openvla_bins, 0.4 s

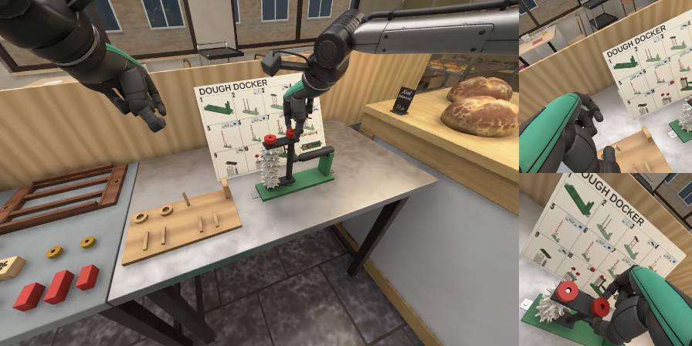R 85 -107 475, 4 77 64, -26 -61 75, 19, tips 16 24 124, 15 71 125, 7 44 69, -10 42 62, -21 41 57. L -170 -91 337, 29 67 68, 35 59 -73, 25, tips 16 -19 106, 16 -75 108, 7 -44 74, -10 -40 66, -21 -40 59. Base. Head 10 24. Camera 418, -5 -77 -64

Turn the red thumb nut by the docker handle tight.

128 128 128 128 128 128 24 114 135 128 142 121 128 128 128 128 128 128 128 128 128 128 128 128 128 128 128 128 66 128 128 128 128 128 128 128 128 128 128 128 128 128 128 128 128 128 128 128 128
